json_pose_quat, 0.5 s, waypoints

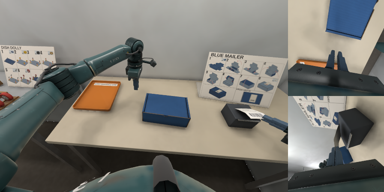R 481 -484 129, 77 61 -18, -16 -10 -98, 0. L 581 119 167, -1 0 -100, -100 3 1, 10. Base. Camera 112 12 533, 73 10 -67, 14 -99 0
{"right": {"position": [0.481, -0.484, 0.129], "rotation": [0.579, -0.689, 0.342, -0.271], "gripper": 0.000}, "left": {"position": [0.581, 0.119, 0.167], "rotation": [0.002, 0.697, -0.717, -0.006], "gripper": 0.010}, "base": [0.000, 0.000, 0.000]}

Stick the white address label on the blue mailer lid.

{"right": {"position": [0.484, -0.433, 0.159], "rotation": [0.579, -0.690, 0.337, -0.273]}, "base": [0.001, 0.000, 0.000]}
